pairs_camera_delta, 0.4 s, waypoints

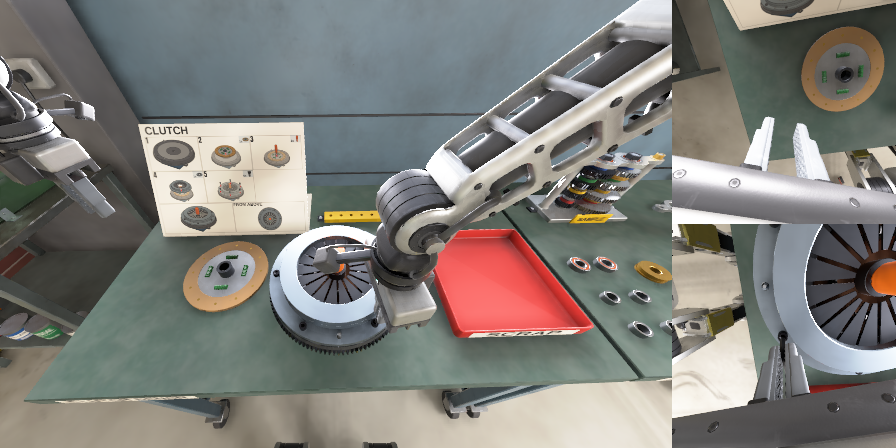R 73 138 351, 0 71 70, -19 -69 70, 5. L -419 -29 393, 0 71 70, 94 24 -25, 24. Base. Head 0 45. Camera 490, 0 -71 -71

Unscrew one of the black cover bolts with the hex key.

R: position x=+0 y=+1 z=+1 rotation rx=+0.4 ry=-5.5 rz=-5.5 grip=-5 | L: position x=+0 y=+0 z=+0 rotation rx=-0.1 ry=-0.1 rz=-0.3 | base forward=+0 left=+0 turn_left=+0.0
